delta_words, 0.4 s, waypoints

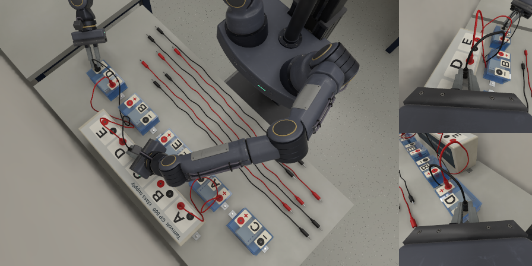R -386 1053 590, 11 64 -76, -99 -1 -14, 11. L -218 1000 243, -66 63 40, 52 1 85, 11. Base. Camera 1131, 0 96 29, 100 0 0

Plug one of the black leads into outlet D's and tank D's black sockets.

R left 1 down 3 tipright 1 open 15 L left 1 down 1 tipright 1 open 15 B500500500
